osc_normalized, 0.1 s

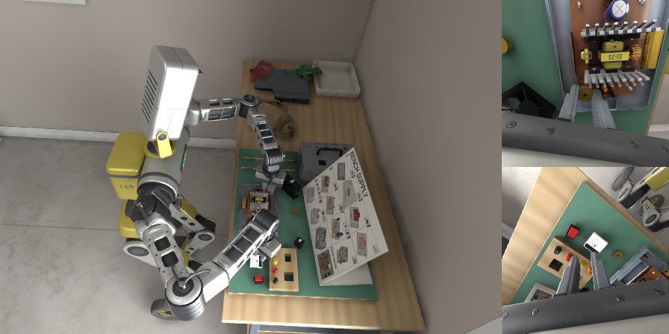R 383 -254 965, 0 0 -100, -76 66 0, 19. L 420 77 871, 0 0 -100, -96 29 0, 21. Base. Camera 310 -742 1988, 2 64 -76, 100 3 5

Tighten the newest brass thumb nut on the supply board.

[0.000, 0.000, 0.000, 0.000, 0.000, 0.000, 0.66, 0.000, 0.000, 0.000, 0.000, 0.000, -0.362, 0.70, 0.000, 0.000, 0.000]
